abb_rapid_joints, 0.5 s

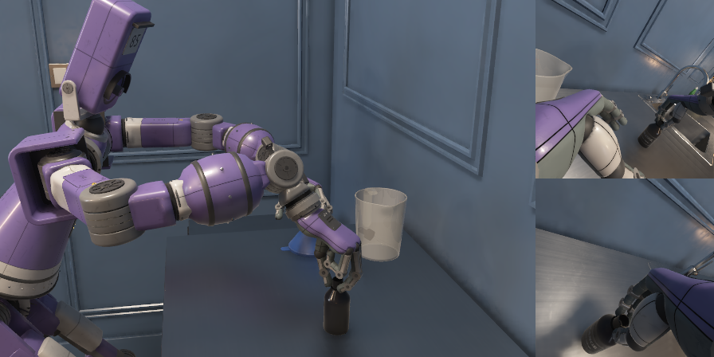R joints 127 71 -88 82 64 -74 49, 581 -500 103, 0 0 -100, 81 -59 0, 14, tips 16 31 124, 24 61 125, 6 57 125, -10 43 56. L joints 119 5 -93 69 119 -20 43, 559 -265 139, -37 -81 -45, -91 41 0, 70, tips 15 -4 125, 21 -89 125, 4 -89 125, -12 -90 122. Torso joints 384. Camera 328 -1382 585, 14 94 -30, 99 -15 -1
T_ROB_R: MoveAbsJ [127.0,70.8,-88.3,81.8,63.7,-73.7,49.1], vmax, fine, tool0;
T_ROB_R: g_MoveTo 13.5;
T_ROB_R: Set_thumb [15.5,30.6,124.5];
T_ROB_R: Set_index [24.2,61.1,125.4];
T_ROB_R: Set_middle [6.0,57.1,125.3];
T_ROB_R: Set_ring [-9.9,43.3,55.7];
T_ROB_L: MoveAbsJ [119.1,4.6,-93.4,68.9,118.8,-20.0,42.7], vmax, fine, tool0;
T_ROB_L: g_MoveTo 70.3;
T_ROB_L: Set_thumb [15.0,-4.1,124.5];
T_ROB_L: Set_index [20.9,-89.5,125.2];
T_ROB_L: Set_middle [3.9,-89.3,125.2];
T_ROB_L: Set_ring [-12.2,-90.0,121.9];
Set_torso [384.3];

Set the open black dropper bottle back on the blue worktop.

T_ROB_R: g_MoveTo 34.5;
T_ROB_R: Set_thumb [15.4,22.1,124.4];
T_ROB_R: Set_index [23.7,70.9,125.4];
T_ROB_R: Set_middle [6.0,70.0,125.1];
T_ROB_R: Set_ring [-9.9,39.9,62.7];
T_ROB_L: Set_thumb [15.2,-3.9,124.6];
T_ROB_L: Set_index [21.2,-90.0,125.3];
T_ROB_L: Set_middle [3.8,-89.2,125.4];
T_ROB_L: Set_ring [-12.2,-90.2,121.9];
